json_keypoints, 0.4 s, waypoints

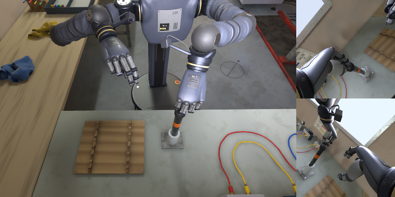R 554 -235 1115, 48 17 -86, 82 28 50, 64, tips 15 7 124, 24 86 125, 6 86 126, -10 40 66, -21 39 59. L 657 -81 1059, 1 -1 -100, -91 42 -1, 0, tips 15 -39 125, 24 -52 126, 6 -50 125, -10 -40 66, -21 -39 60. Base. Camera 927 -221 1530, -56 7 -83, 14 99 -1
{"right": {"points": [497.3, -255.2, 1218.4, 520.1, -247.2, 1093.6, 588.6, -223.5, 1135.8], "thumb": [15.1, 7.4, 124.1], "index": [24.2, 86.2, 125.0], "middle": [6.1, 86.4, 125.6], "ring": [-9.5, 40.0, 65.5], "little": [-20.9, 38.6, 59.2]}, "left": {"points": [656.1, -79.3, 1178.9, 648.2, -76.6, 1058.8, 666.3, -85.1, 1059.1], "thumb": [15.1, -38.6, 124.9], "index": [24.2, -52.0, 125.7], "middle": [6.4, -50.3, 124.8], "ring": [-9.7, -40.4, 66.4], "little": [-21.3, -39.2, 59.7]}, "base": [0.0, 0.0, 0.000]}

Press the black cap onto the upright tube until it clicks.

{"right": {"points": [496.7, -255.2, 1217.4, 519.2, -247.1, 1092.6, 587.6, -223.5, 1134.5], "thumb": [15.2, 7.5, 124.1], "index": [24.1, 86.3, 124.9], "middle": [6.3, 85.8, 125.2], "ring": [-9.6, 40.1, 65.4], "little": [-20.6, 38.6, 59.2]}, "left": {"points": [660.0, -80.3, 1155.9, 650.5, -76.5, 1036.0, 668.7, -84.7, 1035.9], "thumb": [19.6, -74.3, 106.3], "index": [19.0, -33.5, 117.2], "middle": [4.2, -33.9, 115.6], "ring": [-9.7, -40.4, 61.3], "little": [-20.8, -39.2, 56.6]}}
